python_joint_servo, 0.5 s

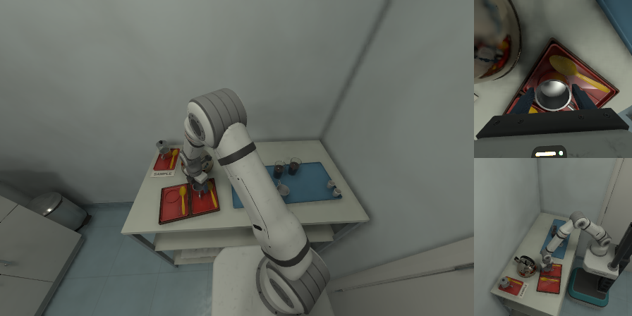R joints -37 39 108 0 33 75, 471 311 884, 0 0 -100, -62 -78 0, 75. Torso joints 539. Base. Camera 4 146 1571, 69 -4 -72, -6 -100 0
arm.servo_j([-0.647, 0.679, 1.885, 0.003, 0.576, 1.315])
arm.gripper.move(0.075)
torso.move(0.539)
base.move(0.000, 0.000, 0.000)

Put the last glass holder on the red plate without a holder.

arm.servo_j([-0.603, 0.553, 1.950, 0.003, 0.635, 1.284])
arm.gripper.move(0.080)
